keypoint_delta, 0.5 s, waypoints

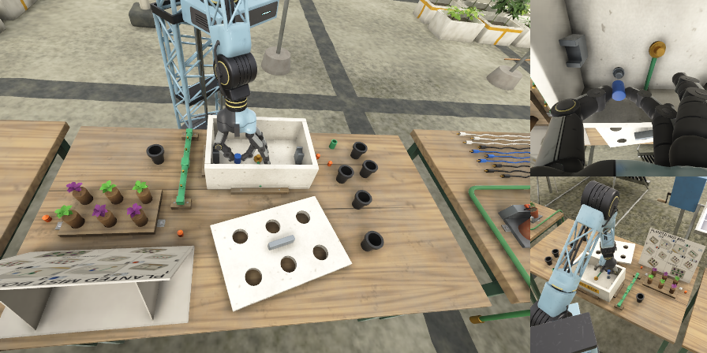R -15 614 523, 6 98 -16, 100 -5 9, 16, tips 0 -21 175, 30 95 176, 0 19 177, -30 95 176. Camera 716, 10 81 58, 99 -12 0

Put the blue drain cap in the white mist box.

R502538501517498501487499498t500531485i500500500m500453471r500500500
